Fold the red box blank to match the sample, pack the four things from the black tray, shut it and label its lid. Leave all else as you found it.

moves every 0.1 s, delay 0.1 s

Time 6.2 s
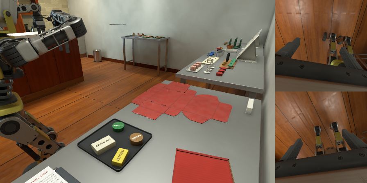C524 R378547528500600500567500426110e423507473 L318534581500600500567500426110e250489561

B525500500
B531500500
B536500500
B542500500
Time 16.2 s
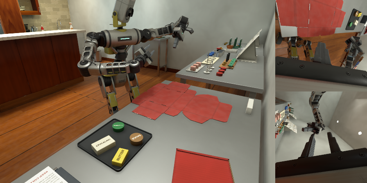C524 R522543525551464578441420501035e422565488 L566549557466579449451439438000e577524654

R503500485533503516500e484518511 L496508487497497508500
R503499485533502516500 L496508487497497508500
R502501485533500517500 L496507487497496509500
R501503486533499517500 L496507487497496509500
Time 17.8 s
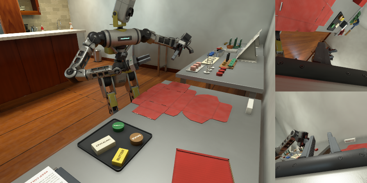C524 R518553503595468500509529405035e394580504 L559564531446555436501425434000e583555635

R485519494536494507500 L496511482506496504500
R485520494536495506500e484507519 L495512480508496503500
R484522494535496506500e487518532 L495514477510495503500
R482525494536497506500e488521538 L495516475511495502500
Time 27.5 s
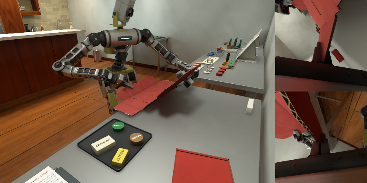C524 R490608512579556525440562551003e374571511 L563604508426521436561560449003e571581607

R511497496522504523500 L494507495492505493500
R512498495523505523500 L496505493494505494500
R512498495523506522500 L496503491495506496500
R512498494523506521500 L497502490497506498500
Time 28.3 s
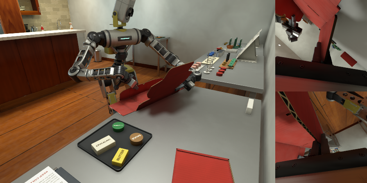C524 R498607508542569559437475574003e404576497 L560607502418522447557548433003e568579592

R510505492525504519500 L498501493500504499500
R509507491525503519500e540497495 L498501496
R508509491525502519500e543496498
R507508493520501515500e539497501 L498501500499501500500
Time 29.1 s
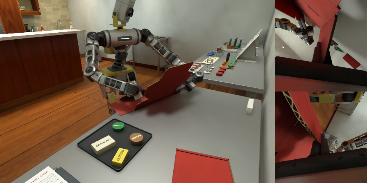C524 R502611503524549584459427554003e429575494 L560607500416523451554546429003e567576584

R501490505474500480500 L503499499491500493500
R500492506474500479500 L502499499490500492500
R499494507474500479500e462505508 L502500499489500491500
R498496507474500479500 L502500500489500491500
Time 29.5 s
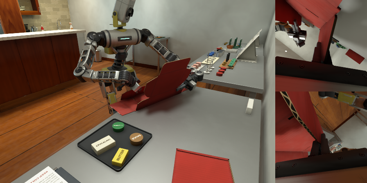C524 R502607505541567562443465575003e414576494 L561606499418524448558532425003e568576586

R498498507474500479500 L502500500489500491500
R498500507474500480500 L502501500489500491500
R498501507474500480500 L503501501488500491500
R499502506479500484527 L503502501490500493500e502501508
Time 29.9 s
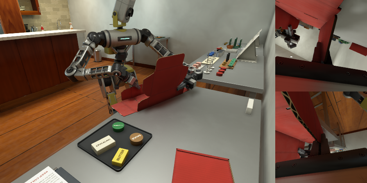C524 R501607508562570536440513579003e398577499 L562605499421526444560513421003e568578590

R500501503489500491500 L502502500
hold
R500501500500500500500
R500500500
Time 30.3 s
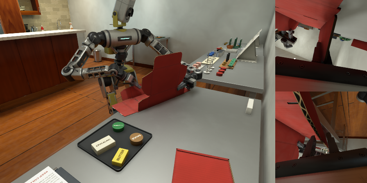C524 R501607510570567525443531576030e391577503 L563605500422525443560505420003e569578592

hold
hold
R485501488499500499500
R469502476497500498500 L501501500
R462502470497500498500
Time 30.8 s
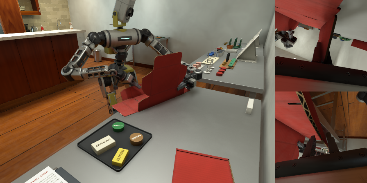C524 R499607508570567525443532576030e389576503 L563605500422525443560505420003e569578592

R463502471497500498500
R463502471497500498500
R467501472497500498500
R489495472
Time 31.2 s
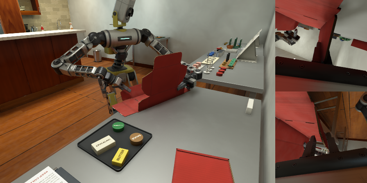C524 R482608496572566522444537574030e374566506 L563605500422526443560505420003e569578592

R514488475499500499500
R530486482
R534488489
R536491499
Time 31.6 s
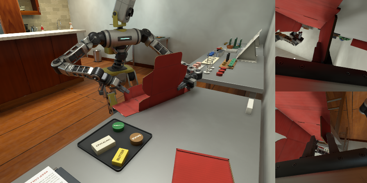C524 R484604485573565521444539573030e378567504 L563605500422525442561505421003e569578592

R536493509
R533498519
R527502527
R518506532
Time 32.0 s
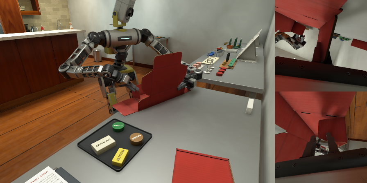C524 R499601488573565521444539573030e391573500 L563605500422526443560505420003e569578592

R511508528
R506506496497501498500
R503501460492502497495e502494495
R494499441489502496500
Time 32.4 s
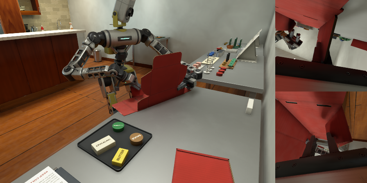C524 R505604496574565519445541573030e394576501 L563605500422526443560505420003e569578592

R486500440488503495493
R478503442488503495500
R476505444488503495492
R482506444489502495500
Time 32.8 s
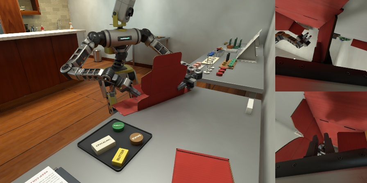C524 R500604471578562506451556567018e391573499 L563605500422526443560505420003e569578592

R494507445491502496491
R514508449494501498500
R531508459
R536505487
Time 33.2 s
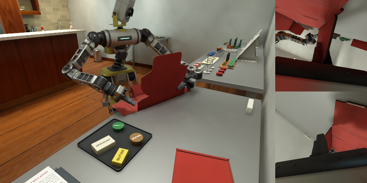C524 R497607448582557496456567560000e397574498 L563605500422526443560505420003e569578592

R529502514499501501500
R508500527498503504500
R489499529496504507500
R480498530495505509500
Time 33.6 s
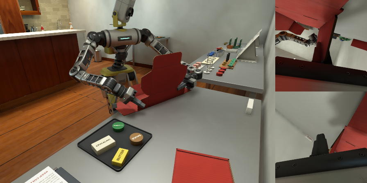C524 R507608450580559494455567560000e405576496 L563605500422526443560505420003e569578592

R483499533495505510500
R491499534495505511500e486494501
R499500535495505511500
R507499533495506511500
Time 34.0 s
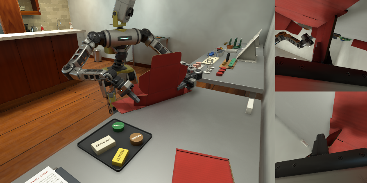C524 R501607463570569483450565558000e395573498 L563605500422526443560505420003e569578592

R514500530494507512500
R521499524493507512500 L500501499
R527500519494507513500
R531500512494507513500
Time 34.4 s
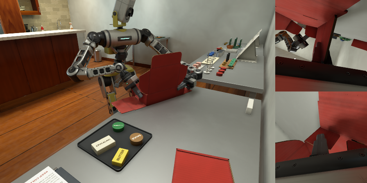C524 R506607476555578470445561557000e404577497 L563605500422526443560505420003e569578592

R534501505494506512500
R535501496496504508500e550495498
R533501490498502504500
R520501491
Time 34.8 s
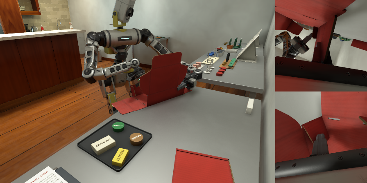C524 R519607478539583460440556557000e427578496 L563605500422526443560505420003e569578592

R505497497
R487478505501499499500
R473460509504499498510
R457467502514498495509e458491490
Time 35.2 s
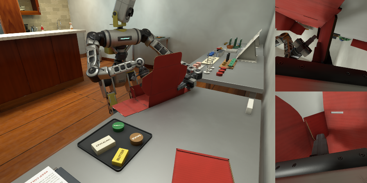C524 R522604477538583460440556557000e431576495 L563605500422526442561505421003e569578592

R446485493525497492505e438493495
R441496487532496490500
R441499486533495489509
R441504486531495489500
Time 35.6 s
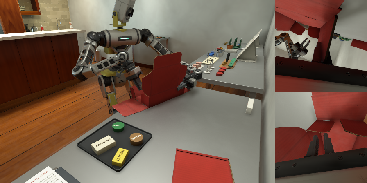C524 R502595475548587488443542570015e409573494 L563605500422526443560505421003e569578592

R441509487528496490507
R442517489525497492500
R444523491522497493507
R445527492520497493500
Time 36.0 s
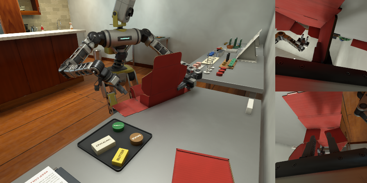C524 R477599470560576525443519580031e388571500 L563605500422526443560505421003e569578592

R447529492519497493500
R459539494515497495500
R474546496510498497500
R489533499
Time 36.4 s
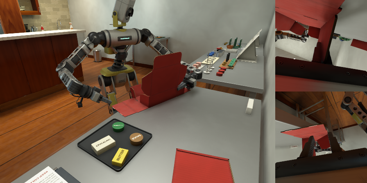C524 R455612466566560546441503581038e384573504 L563605500422526443561505421003e569578592

R497513500501500500503
hold
hold
hold
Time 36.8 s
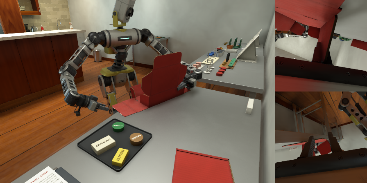C524 R452620466566557549440500580038e387576504 L563605500422526443560505421003e569578592

hold
hold
hold
hold
R509507506
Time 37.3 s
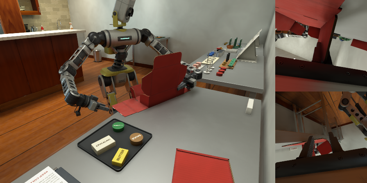C524 R452620466566557549440500580041e387576504 L563605500422526443560505421003e569578592

R517513513
R523509518
R524497518500501501509
R519480514499501502500
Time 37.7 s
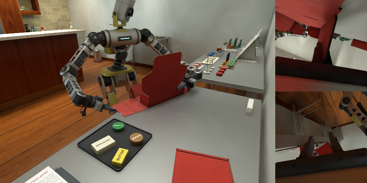C524 R459623472566557549440500580041e388578506 L563605500422526443560505421003e569578592

R513465510498500503512
R513460510497499504500
R516462514496499505516
R517465520495500506500 L498501500
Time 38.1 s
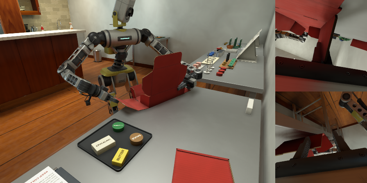C524 R465610476563563546441500581074e384575506 L564605500423526442561505421003e569578592

R521469525494500506514
R524478525490504505500 L499501499
R527486524485509503513
R530493524482512500500
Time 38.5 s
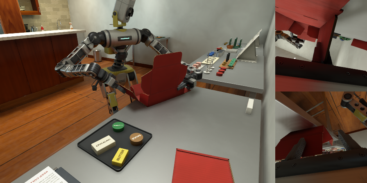C524 R474599486559573534445506583103e382571504 L563605500422525443560505420003e569578592

R532496523480512498506
R533501522479511495500
R532504517480509492490
R526503505485504492500
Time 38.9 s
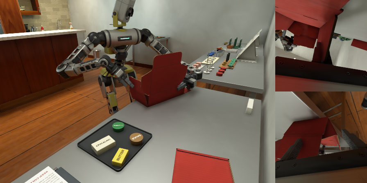C524 R488598496565576501460533586109e383574506 L563605500422525443560505420003e569578592

R521501493490499494490
R518501486493497495500
R517501487494496495496
R514502494497491499500
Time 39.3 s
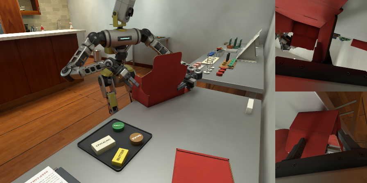C524 R496598493572569491464548580086e388580508 L563605500422526443561505421003e569578592

R510503501499485504497
R508503504501483508500
R507504505502484511500
R506505504502486513500
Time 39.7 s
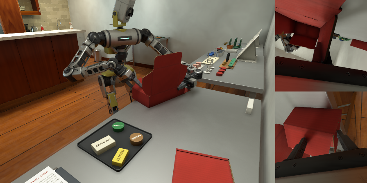C524 R500599493567574504446546571084e393579503 L564605500423526442561505421003e569578592

R505506504501489515496 L497501499
R505506503501491517500
R504507503502493518500
R503508503502494518500
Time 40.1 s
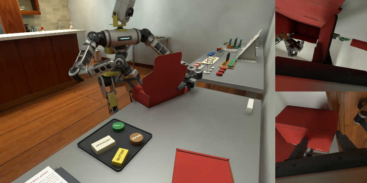C524 R502601494548587513428530562080e406576496 L564605500423526442561505421003e569578592

R502509503501494518509
R496510503494488516500
R489511501486481514510
R486508497485476513500
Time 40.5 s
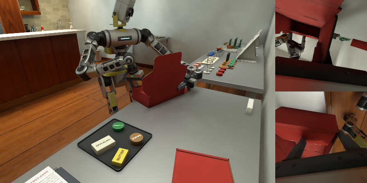C524 R502604495525596512415516550097e418573492 L563605500423526442561505421003e569578592

R489505492486475513490
R496505488485475511500
R502505486484474508480e512486493
R506505486484474504500
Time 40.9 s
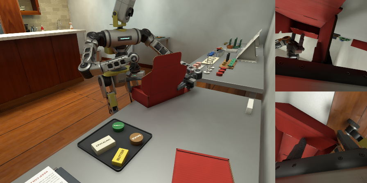C524 R499606491508600495401509513077e423568489 L563605500422526443560505420003e569578592

R508506486486473500489
R510506488490471496500
R510506488493471494489
R511506489494470492500
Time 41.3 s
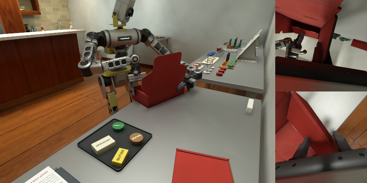C524 R502608486515597481405509470055e424564488 L563605500422526443560505420003e569578592

R510506491494472493492
R507507493490482500500
R504510496487494505492
R502515496490500505500
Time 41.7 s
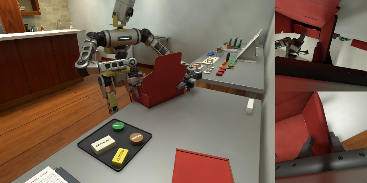C524 R505610483525594476420506440040e419564487 L563605500423526442561505421003e569578592

R502518497496500502500
R501515498
R500508498500501500487
R499504494
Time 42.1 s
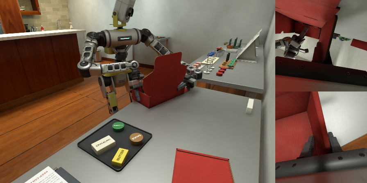C524 R505615481522593470420500440031e422566488 L563605500423526442561505421003e569578592

R500505491500501500490e499497498
R498504489499501500490
R496504491499502501490 L498501499500501500531
R497504494499502501490
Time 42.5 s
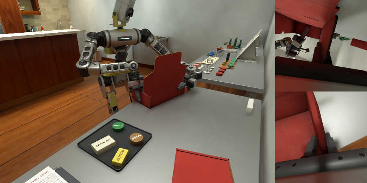C524 R505615479524593471421502439024e420565488 L563605500423526442561504421003e569578592

R497504496499502502490
R498504498499502502490
R498503498499502502490
R499501499499501502491
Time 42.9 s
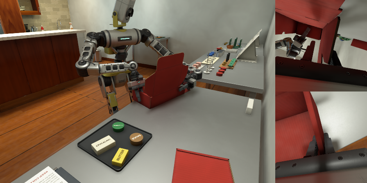C524 R505615478524593471420501440015e420565487 L563605500422526442560504420034e569578592

R500499499499501502493
R501498500500501501495
R500498499500501500495
hold
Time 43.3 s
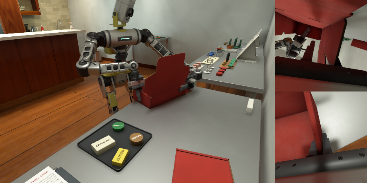C524 R505615478522593470420500440009e420564487 L563605499422526442560504421034e569578592

hold
hold
R500508500501501500508
R500515500
R499518501500501500508
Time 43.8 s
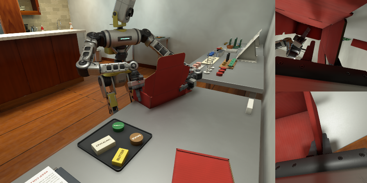C524 R505616478523593470420500440010e420565487 L563605500422526442560504420034e569578592

R499520501
R499521501 L500501500
R499524501
hold
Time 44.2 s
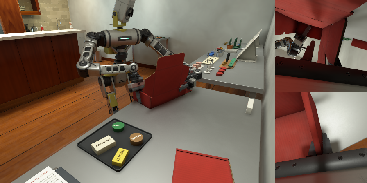C524 R505618478523593470420500440010e421566488 L563605500422526442561504421034e569578592

R499523500
hold
R500521500
R500512500
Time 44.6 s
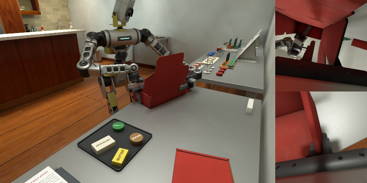C524 R505618478522593471420500440010e421566488 L563605500422526442560504420034e569578592

R500503500
R500501500
hold
R500502500
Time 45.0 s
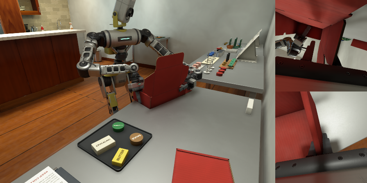C524 R505618478522593471420500440010e421566488 L563605500422526442560504420034e569578592

L500500499
R498502498499501499490 L502501500500500499496
R488502490 L515504506501500495500
R478502483499500500500 L526508512502499490500
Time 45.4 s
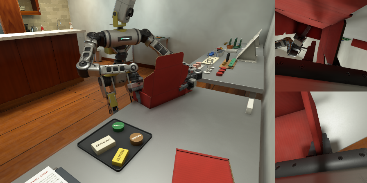C524 R504618478522593471420500441009e420566488 L564605500423527443560504420030e569578592

R482503487 L517507514501495487500
R493502495 L499504512499492486500
L489502512498490486500
L486501511498489483500
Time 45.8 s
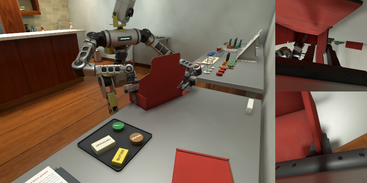C524 R498618473522593470420500440009e414565488 L568608505434541437566492426030e572578602

L482502511499489477500
L479502509500490473500
L478501506501493473500e511481520
L479501504502495474500e509485507
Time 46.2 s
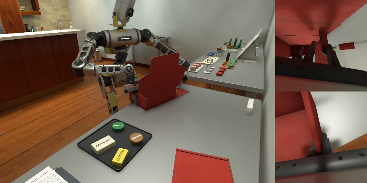C524 R498618473522593470420500440009e414565488 L561609510462558428570467437030e575576620

L478501502505497473500e503496492
L477501498509498471500
L477500490512498470500
L478500483514497471500
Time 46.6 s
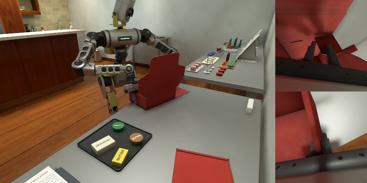C524 R498618473522593470420500440009e414565488 L552609510493574433555447435030e577573618

R500502500 L481500475515495473500
L486500469514493477500
L494500464510495485500
L501501462505498493500e483492458
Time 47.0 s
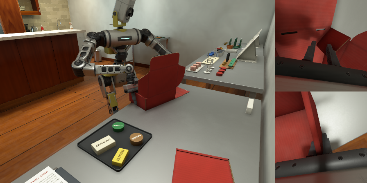C524 R498618473522593470419500441009e414565488 L544609499525583450540444428030e568578590

L503502474
L501499491500500499500
L500481506
L501462514499501500497
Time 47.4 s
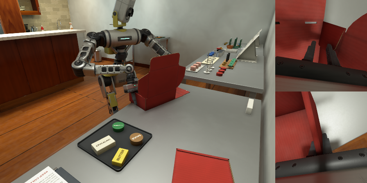C524 R498618473522593470419500441009e414565488 L545609491529583453539444426030e563576579

L502459521499507501500
L503468526500514502495e524487524
L504483530499521503500e527489538
L504495530498527504495e526491549
